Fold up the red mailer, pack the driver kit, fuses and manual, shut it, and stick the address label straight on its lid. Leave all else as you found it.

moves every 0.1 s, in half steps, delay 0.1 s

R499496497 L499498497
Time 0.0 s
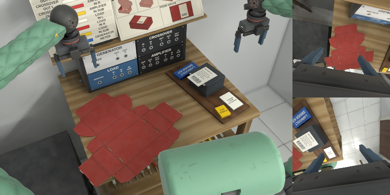C547 R602694496500600500593500537110e685624400 L433678449500600500593500537110e364642345

B498498503
B491491510
B483483519
B474475528
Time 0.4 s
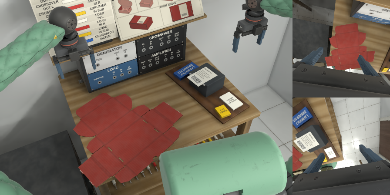C547 R600694496500600500592500539110e685624401 L432679446500600499592500539110e366642342

B467467536
B462460543
B457455548
B454453551
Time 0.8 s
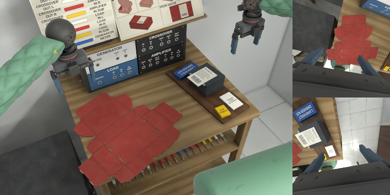C547 R596694493500600500587500549110e691624408 L435678425500600500587500549110e379642317

B455453551
B455453551
B457456548
B461460544
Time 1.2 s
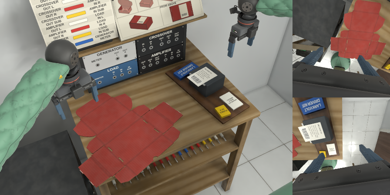C547 R591694490500600500579500562110e697624420 L442678399500600500579500562110e402642283

B467466538
B474474529
B481482520
B491491510
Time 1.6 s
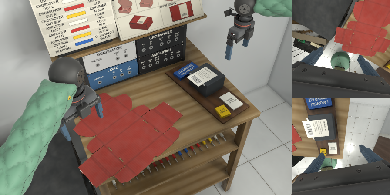C547 R588694488500600500572500569110e699624430 L449678382500600500572500569110e423643260

hold
hold
hold
hold
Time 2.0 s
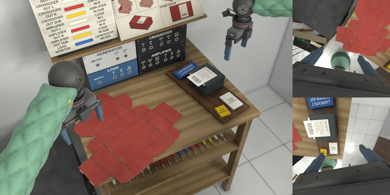C547 R587694488500600500571500570110e700623431 L449678380500600500571500570110e426643257

hold
hold
hold
hold
